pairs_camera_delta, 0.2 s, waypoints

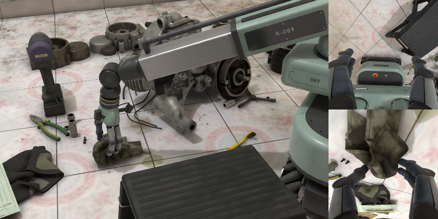R -185 108 1356, -13 85 51, 57 49 -66, 66, tips 0 -42 146, 12 41 148, -12 41 148. L 348 15 638, 3 84 54, -84 -27 46, 126, tips 0 75 145, 12 -74 147, -12 -74 147. Camera 895, -3 -84 -54

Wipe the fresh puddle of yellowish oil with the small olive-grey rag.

R: position x=+1 y=-18 z=-9 rotation rx=-6.1 ry=+2.9 rz=+5.9 grip=+41 thumb thumb_x=+0 thumb_y=-21 thumb_z=-1 index index_x=+0 index_y=+21 index_z=-1 middle middle_x=+0 middle_y=+22 middle_z=-1 | L: rotation rx=+0.0 ry=+0.0 rz=+0.0
